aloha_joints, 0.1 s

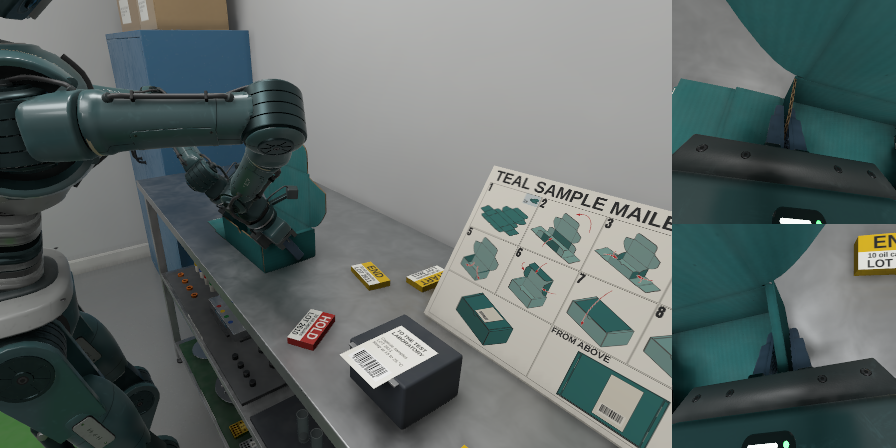R joints 92 26 -130 110 -146 57 -69, 482 -101 27, 58 5 -81, 6 -100 -2, 17. L joints 80 29 -117 110 24 -72 109, 490 106 30, 68 4 -74, 6 -100 0, 3. Torso joints 464. Base. Camera 78 -884 474, 51 76 -40, 83 -56 -1
[1.389, 0.504, -2.037, 1.912, 0.416, -1.256, 1.907, 0.03, 1.610, 0.448, -2.261, 1.922, -2.556, 0.997, -1.210, 0.16, 0.464, 0.000, 0.000, 0.000]

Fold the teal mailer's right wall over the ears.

[1.354, 0.494, -2.058, 1.897, 0.353, -1.249, 1.941, 0.04, 1.615, 0.450, -2.260, 1.931, -2.588, 1.029, -1.193, 0.16, 0.461, 0.000, 0.000, 0.000]
